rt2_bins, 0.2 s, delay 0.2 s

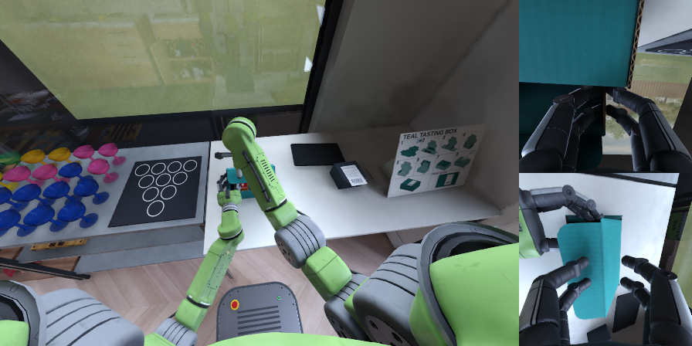R 565 0 951, 38 0 -93, 93 -1 38, 46, tips 19 -31 146, 18 31 147, -18 31 146, -18 -31 146. L 574 72 869, 100 4 -9, -4 100 -4, 0, tips 19 6 146, 18 -8 146, -18 -7 146, -18 6 146. Base. Head -7 52. Camera 106 -8 1482, 61 -7 -79, -12 -99 0

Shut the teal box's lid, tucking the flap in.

0 128 128 128 128 128 128 161 128 128 128 128 128 128 128 128 128 128 128 128 128 128 128 128 128 128 255 128 128 128 128 128 128 128 128 128 128 128 128 128 128 128 128 128
